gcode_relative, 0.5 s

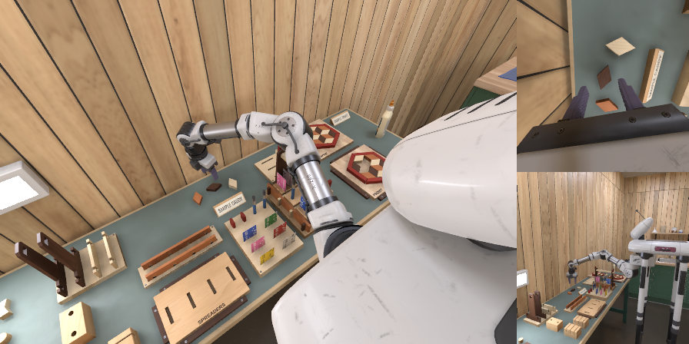R 872 24 99, 5 -17 -98, -96 -28 0, 54. Base. Camera 185 235 809, 58 -38 -72, -57 -82 -4

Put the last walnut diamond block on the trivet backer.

G91 G1 X0.3 Y-1.2 Z-51.4
